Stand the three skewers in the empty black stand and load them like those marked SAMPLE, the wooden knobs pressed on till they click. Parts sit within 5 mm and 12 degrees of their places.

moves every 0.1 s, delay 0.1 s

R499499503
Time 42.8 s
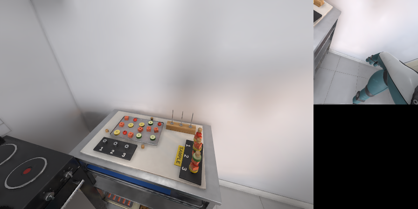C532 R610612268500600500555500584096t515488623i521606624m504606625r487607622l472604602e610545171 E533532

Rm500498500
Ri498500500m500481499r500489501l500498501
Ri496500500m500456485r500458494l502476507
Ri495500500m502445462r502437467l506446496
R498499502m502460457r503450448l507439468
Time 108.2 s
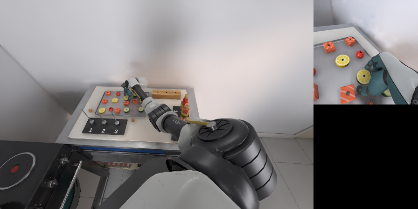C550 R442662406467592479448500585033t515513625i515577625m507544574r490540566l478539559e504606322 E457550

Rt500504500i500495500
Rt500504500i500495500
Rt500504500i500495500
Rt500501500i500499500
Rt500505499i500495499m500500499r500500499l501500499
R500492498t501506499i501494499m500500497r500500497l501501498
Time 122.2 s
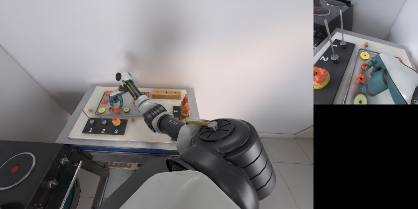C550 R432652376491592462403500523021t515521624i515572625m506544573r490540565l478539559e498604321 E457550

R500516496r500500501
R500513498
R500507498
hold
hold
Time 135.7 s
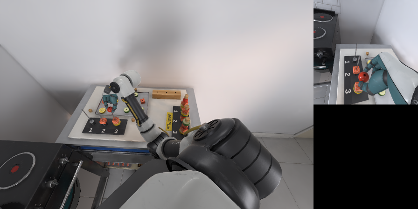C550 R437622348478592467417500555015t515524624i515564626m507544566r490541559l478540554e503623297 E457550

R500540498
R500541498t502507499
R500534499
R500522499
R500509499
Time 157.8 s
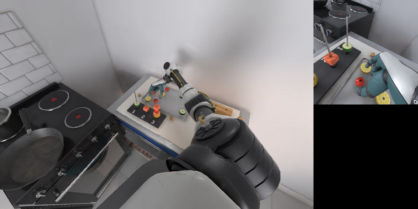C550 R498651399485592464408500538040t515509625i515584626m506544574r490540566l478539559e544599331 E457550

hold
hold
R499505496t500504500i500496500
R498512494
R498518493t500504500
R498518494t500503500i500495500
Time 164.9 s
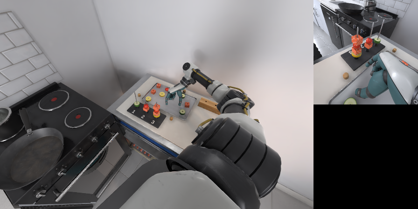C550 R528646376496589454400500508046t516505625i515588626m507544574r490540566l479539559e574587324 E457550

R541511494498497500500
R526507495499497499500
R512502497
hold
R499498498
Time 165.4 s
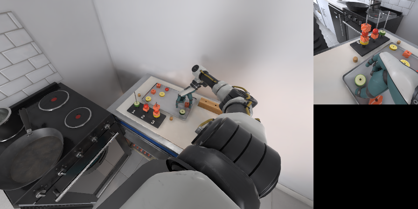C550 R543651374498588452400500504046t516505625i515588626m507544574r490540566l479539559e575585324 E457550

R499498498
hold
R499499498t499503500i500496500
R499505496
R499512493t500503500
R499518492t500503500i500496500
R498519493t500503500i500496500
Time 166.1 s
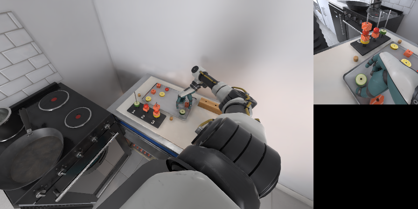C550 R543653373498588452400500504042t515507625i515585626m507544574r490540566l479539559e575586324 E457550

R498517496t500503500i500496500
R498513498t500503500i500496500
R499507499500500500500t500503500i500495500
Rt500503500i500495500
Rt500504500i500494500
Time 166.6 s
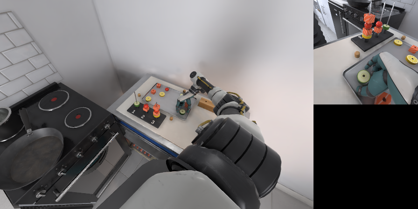C550 R543661372498587451400500504034t515512625i515578626m507544574r490540566l479539559e571592323 E457550

Rt500504500i500494500
Rt500504500i500494500
Rt500504500i500494500
Rt500505500i500494500
Rt500501500i500498500
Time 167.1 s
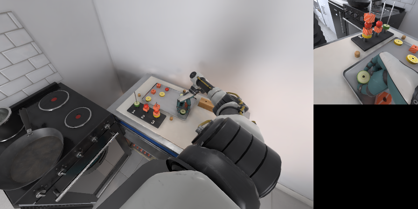C550 R543661372498587451400500504025t515517625i515570626m507544574r490540566l479539559e571592323 E457550

Rt500505499i500495498
R499493498t501507499i501493498m500500497r500500497l501500498
R499483498t501508499i501492499l501500497
R493470497i501493499m500500497r500500497
R484459495501501500500m500500497r500500497l500500497
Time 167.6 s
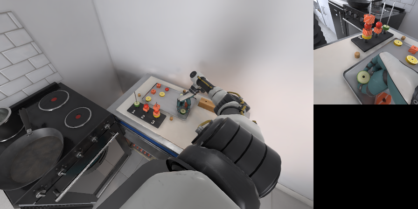C550 R543659372498587451400500504022t515518625i515568626m507544571r490540563l479539558e572590323 E457550

R472452493502501500500m500500497
R465450491
R459452491501500500500m500500498r500501499l500501499
R457455493501499500500
R454457497500498501500
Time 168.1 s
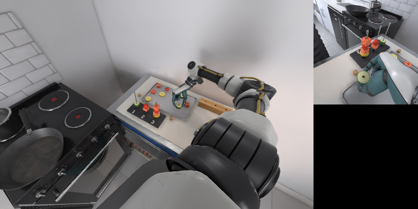C550 R531639370499588453400501504022t515518625i515567626m507544568r490540560l479539555e583572324 E457550

R452459501499497501500r499501499l500501499
R450463503499497501500
R448466503499496500500
R452472500499496500500
R461481496498496500500
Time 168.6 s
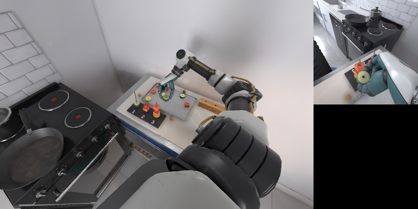C550 R509622370500588453400500500022t515518625i515567626m507544567r490541559l478541554e574580328 E457550

R474489494
R487495495
hold
hold
hold
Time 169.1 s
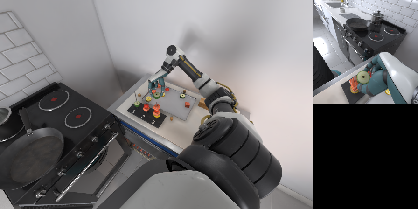C550 R498617369502587451400500496022t515518625i515567626m507544567r490541559l478541554e564589330 E457550

hold
hold
R499499490
R499500482
R499503478
R499505482
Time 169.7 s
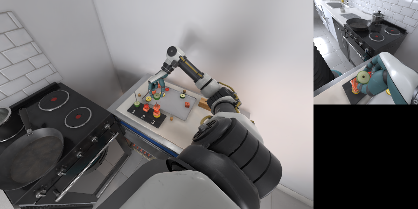C550 R498617366502587451400500496022t515518625i515567626m507544567r490541559l478541554e567588329 E457550

R499507489
R499507496
R499508499
R499509500
R499513499
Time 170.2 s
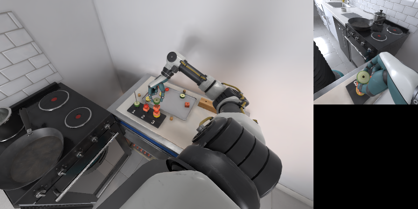C550 R498621362502587451400500496022t515518625i515567626m507544567r490541559l478541554e570587327 E457550

R500517499
R500517499
R500514499
R499507499
hold
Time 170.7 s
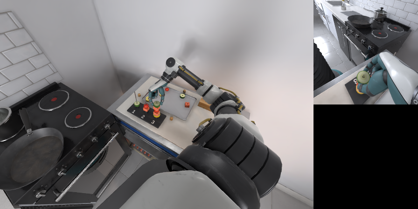C550 R498628362502587451400500496022t515518625i515567626m507544567r490541559l478541554e568591325 E457550

hold
hold
R500497499t500504499i500497499
R500496499t499500500i500499500
R500495499t500498500i500502500
R500493500t500496500i500504500
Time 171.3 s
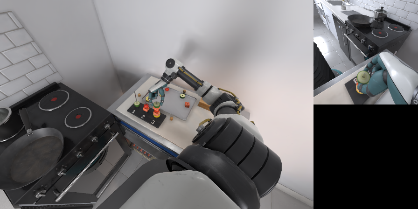C550 R498629362502587451400500496023t515518624i515568626m507544567r490541559l478541554e568592325 E457550

R502487503501500500500t501490500i501514500m500500502r500500502l500500501
R506482507502501500500t500489500i500516500m500500504l501498503
R516482515503503500500t500496500i500511500m499500505
R526487521504504500500m499500505r500500502l501499504
R539498524505505500500r500500502
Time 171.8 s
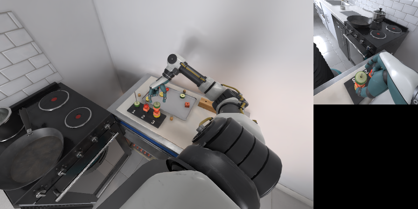C550 R500623365501588453400500497041t515507625i515584626m507544571r490541561l479539556e571587327 E457550

R546509522506505500500i500499500r500500502l500500502
R551518519506505500500m500500501r500500502l500500501
R550523517505504500500r500500502l500500501
R549526517505504499500
R547528517505503499500
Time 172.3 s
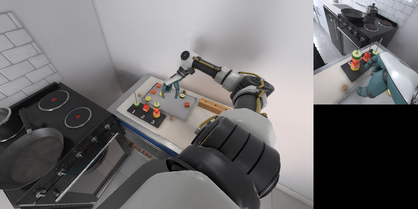C550 R521628375498592461400500505039t515509625i515584626m506544574r490541564l478539559e581570326 E457550

R546528518505503499500r500499501
R546529518505503499500
R546528518504503499500
R543527517504502499500
R534521513503502499500
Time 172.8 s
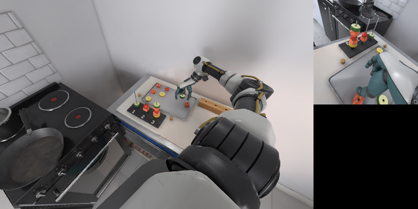C550 R543642385496595468401500511039t515509625i515584626m506544574r490540566l478539559e580575325 E457550

R523515508503501499500
R511507503
hold
R499498498
hold
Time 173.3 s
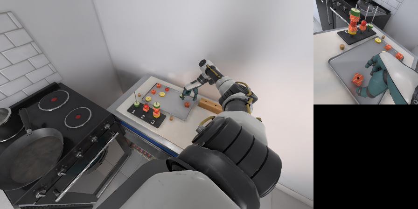C550 R554650389496596471401500512039t515509625i515584626m506544574r490540566l478539559e574581327 E457550

hold
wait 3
R498497497
hold
hold
hold
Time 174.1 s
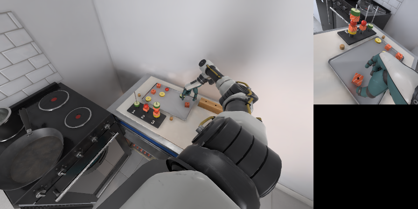C550 R554649389497596471401500512039t515509625i515584626m506544574r490540566l478539559e575581327 E457550

R499505495t500504500i500497500
R499512492
R499518491t500504500i500497500
R499518493500500500500t500504500i500495500
R498516495t500504500
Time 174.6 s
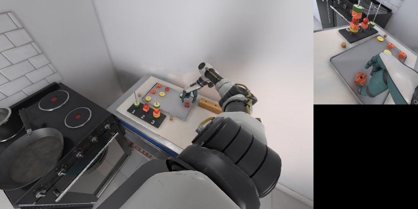C550 R554654387497596471401500512034t515513625i515580626m506544574r490540566l478539559e575583326 E457550

R498513496t500504500i500495500
R498507498500500500500t501504500i500493500
R499502498t501504500
Rt500504500i500493500
Rt500504500i500493500
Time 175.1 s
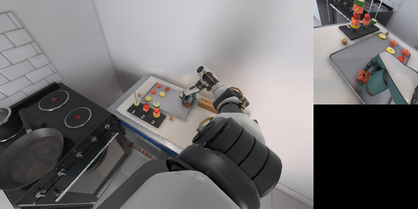C550 R553659387496596471401500512023t515519625i515571626m506544574r490540566l478539559e570587327 E457550

Rt500505500i500493500
Rt500505500i500492500
Rt500501500i500496499
Rt500505499i501493498m500500499r500500499l501500499
Rt500507498i501493497m500500497r500500497l501500497
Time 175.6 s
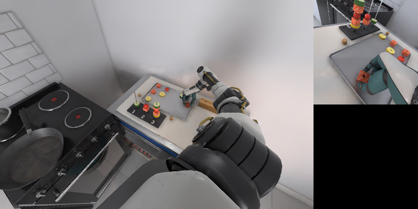C550 R553659387496596471401500512017t515522625i515564626m506544574r490540566l478539559e570587327 E457550

R499493497t501509498i501493498
R498484497t500508499m500500497r500500497l500500497
R491474498500501500500m500500497r500500497l500500498
R479467499500504500500
R464465499500506500500t501507499m500500497r500501498l500501498
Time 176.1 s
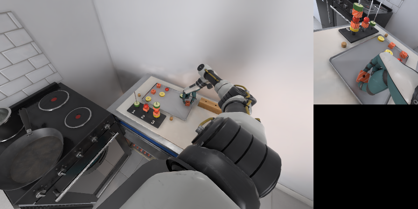C550 R552654387496596471401500513016t515523625i516564626m506544570r490540561l479539555e574584325 E457550

R453466499500507500500
R446470499500508500500
R444472499500508501500m500500499r500501499
R444473500501508501500
R445474500501508501500
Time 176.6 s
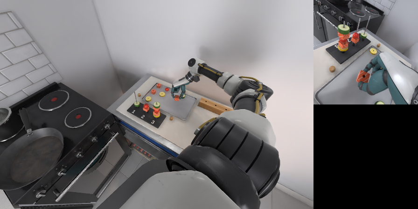C550 R529640387493596471403500524016t515523625i516564626m506544567r490541559l478540554e581574324 E457550

R444474500500509500500
R443475500500509500500
R443475500500509500500
R443476500500509500500
R444476500500509500500
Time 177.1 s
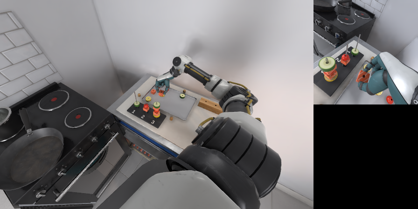C550 R503629388489596473407500537016t515523625i516564626m506544567r490541559l478540554e575583326 E457550

R443475500500508500500
R444476499500508500500
R444476499500508500500
R451479499501508500500
R460483499501506500500
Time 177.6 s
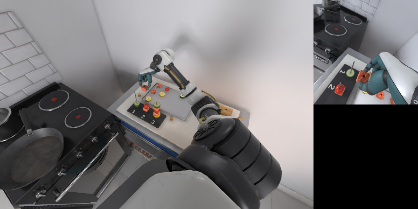C550 R478618389486596474413500550016t515523625i516564626m506544567r490541559l478540554e551600328 E457550

R475489498500504500500
R488494498
hold
R501498499501500500500
hold
